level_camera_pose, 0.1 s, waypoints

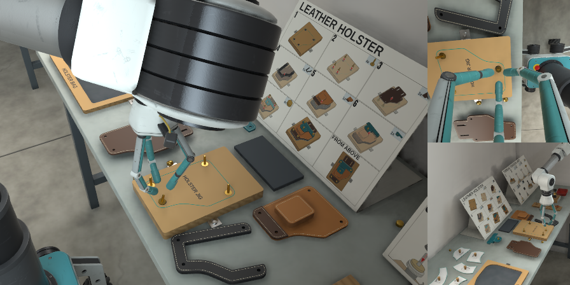R -102 632 627, 0 100 0, -100 0 8, 20, tips 0 -17 199, 14 8 200, -14 8 200. Base. Camera 704, 0 64 76, 100 0 0
R475658407500600500400500508020t500500500i500500500m500500500 B500500500

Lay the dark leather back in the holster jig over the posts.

R475660407500600500401500486009t500503499i496497499m504497499
